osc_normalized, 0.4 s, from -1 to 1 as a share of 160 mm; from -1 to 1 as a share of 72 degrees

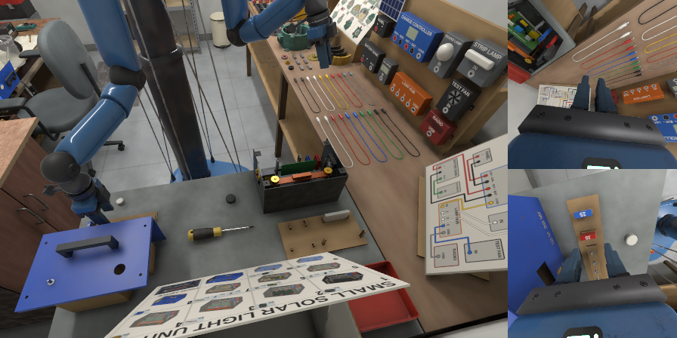R 234 -503 66, 0 0 -100, -81 59 0, 44. L 455 281 317, 37 6 -93, -17 99 0, 16. Base. Camera 825 -475 726, -44 47 -76, 74 67 -1

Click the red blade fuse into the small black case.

[-0.077, -0.130, -0.038, 0.006, -0.002, 0.000, 0.07, 0.000, 0.000, 0.000, 0.000, 0.000, 0.000, 0.67, 0.000, 0.000, 0.000]
